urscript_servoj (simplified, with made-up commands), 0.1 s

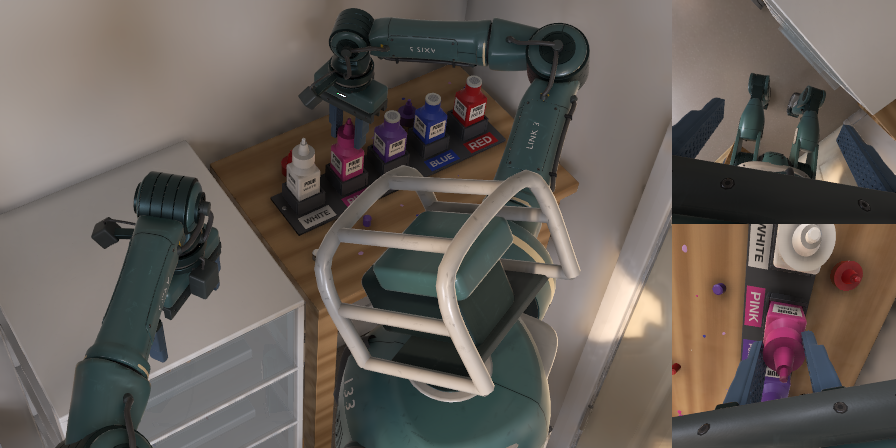R joints -3 117 1 104 -64 82 111, 371 -458 117, -1 0 -100, 99 -15 -1, 35. L joints 137 24 -97 98 -46 97 -106, 347 58 274, 0 0 -100, 0 -100 0, 110. Torso joints 266. Base. Camera -120 653 1336, 27 -59 -77, -89 -45 3
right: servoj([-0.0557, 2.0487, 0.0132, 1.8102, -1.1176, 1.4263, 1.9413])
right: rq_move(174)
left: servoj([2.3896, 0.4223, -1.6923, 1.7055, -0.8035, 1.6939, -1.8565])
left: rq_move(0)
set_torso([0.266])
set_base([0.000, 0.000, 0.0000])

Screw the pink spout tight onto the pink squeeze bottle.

right: servoj([-0.0557, 2.1215, -0.0476, 1.8106, -1.0564, 1.3537, 2.4021])
right: rq_move(197)
set_base([0.000, 0.000, -0.0001])
